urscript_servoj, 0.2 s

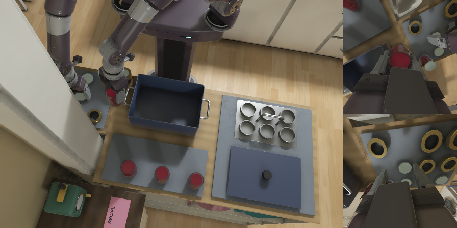R joints 19 36 20 97 0 29 -23, 440 -317 93, -2 1 -100, 8 -100 -1, 72. L joints -42 42 4 83 -3 41 8, 450 -152 184, 15 -9 -99, -59 -81 -1, 57. Torso joints 826. Base. Camera 869 96 1080, -39 -3 -92, -18 98 4
servoj([0.3254, 0.6240, 0.3406, 1.6859, 0.0033, 0.5069, -0.4043]) # right
rq_move(60) # right
servoj([-0.7343, 0.7391, 0.0699, 1.4516, -0.0482, 0.7094, 0.1415]) # left
rq_move(101) # left
set_torso([0.826])
set_base([0.000, 0.000, 0.0000])

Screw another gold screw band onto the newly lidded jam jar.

servoj([0.4105, 0.7963, 0.2859, 1.4825, -0.0014, 0.5827, -0.4679]) # right
servoj([-0.8430, 0.8172, 0.0617, 1.3644, -0.0527, 0.7229, 0.1923]) # left
rq_move(127) # left
set_base([0.000, 0.000, -0.0002])
